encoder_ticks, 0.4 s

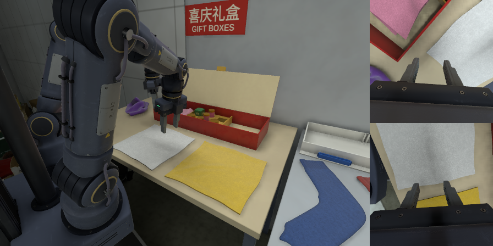R joints -15 11 4 109 -11 64 -66, 380 -125 118, 0 17 -98, 100 0 0, 49. L joints -29 30 -11 84 -14 73 -17, 485 107 126, 0 0 -100, -65 -76 0, 48. Torso joints 364. Base. Camera -6 -614 433, 62 65 -44, 72 -70 -3
1880,2172,2095,3284,1918,2778,1297,49,1724,2386,1921,3006,1889,2879,1850,48,364,0,0,2048

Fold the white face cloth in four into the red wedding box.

1864,2197,2096,3301,1867,2764,1313,49,1712,2326,1961,3150,1859,2818,1743,48,364,0,0,2048
